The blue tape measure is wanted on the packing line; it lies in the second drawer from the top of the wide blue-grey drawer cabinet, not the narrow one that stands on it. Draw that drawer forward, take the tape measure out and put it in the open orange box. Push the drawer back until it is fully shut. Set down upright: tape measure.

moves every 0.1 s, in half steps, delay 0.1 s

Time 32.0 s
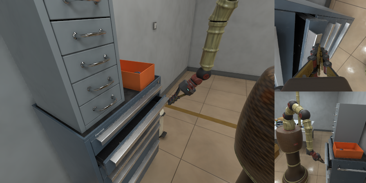C530 R547634446437577509576564489000e600478416

R465496523
R470496519
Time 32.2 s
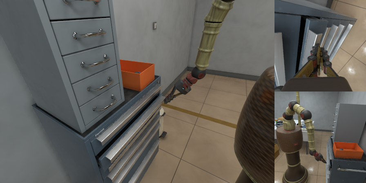C530 R544634448437577509576564489000e597479416

R471496518
R475496516
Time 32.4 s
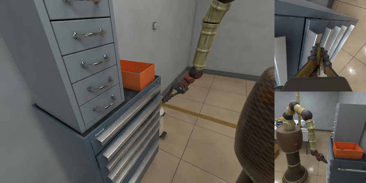C530 R540634450437577509576564489000e595480416

R483496511
hold
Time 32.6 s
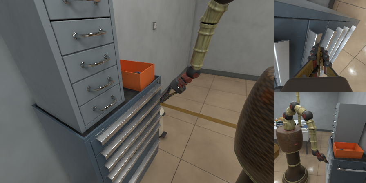C530 R539635450437577509576563489000e595480416

hold
R501492502502500503530
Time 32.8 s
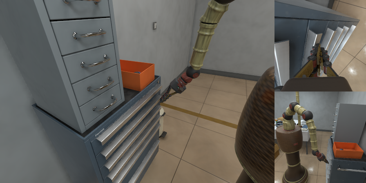C530 R539635450437577509577563488000e594480416

R515490493
R540480477
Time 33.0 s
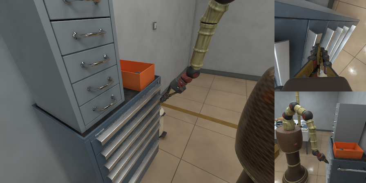C530 R540634450437577510576564489000e595480416

R566470458500498500540
R584450446500498500540
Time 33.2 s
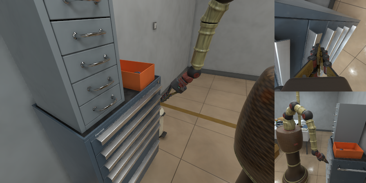C530 R543633448437577510576564489000e599476415

R586436445500500500540
R578436448500500500540
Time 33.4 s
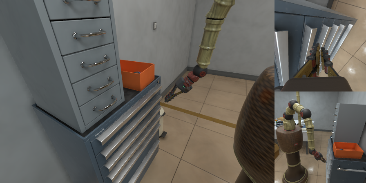C530 R552628443436577509576564489009e605470414

R565446453500500500540
R549460466500498500540
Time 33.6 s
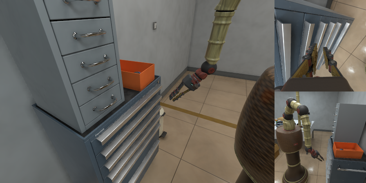C530 R559621438437577510576564489026e609464412

R534472476498498501540
R519484488498498501540
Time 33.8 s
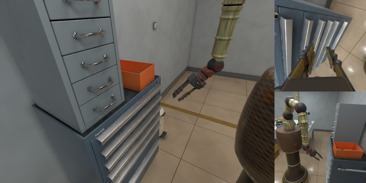C530 R564617435436576510576564490049e612461411

R508492495498500501540
R503496498500500500540
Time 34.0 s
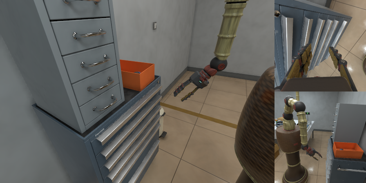C530 R565617434436576509576565489067e613460411

R502496496500500500540
R502496496500500500540e493500512
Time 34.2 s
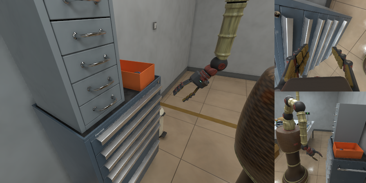C530 R565617434436576509576564489085e613460411

R501496497500500500540e497502509
R502498499500500500539e495502508
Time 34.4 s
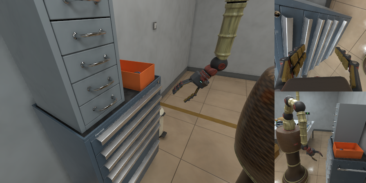C530 R565617434436577509576564489102e613460412

Re498504504
hold
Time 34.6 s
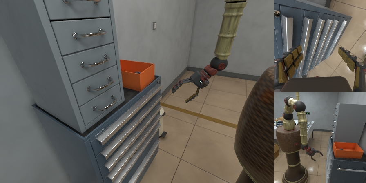C530 R565617434436577509576564489120e613460412

hold
hold
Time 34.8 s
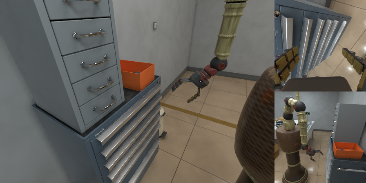C530 R565617434436577509576564489132e613460412

hold
hold
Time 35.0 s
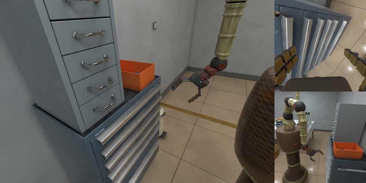C530 R565617434436577509576564489132e613460412

hold
hold
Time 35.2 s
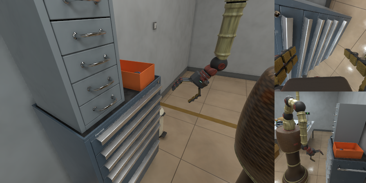C530 R565617434436577509576564489132e613460412

hold
hold
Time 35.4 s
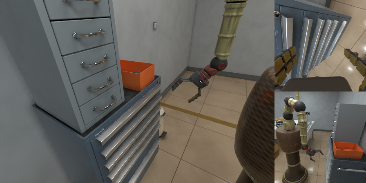C530 R565617434436577509576564489132e613460412

hold
hold
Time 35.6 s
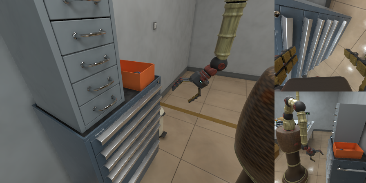C530 R565617434436577509576564489132e613460412

done
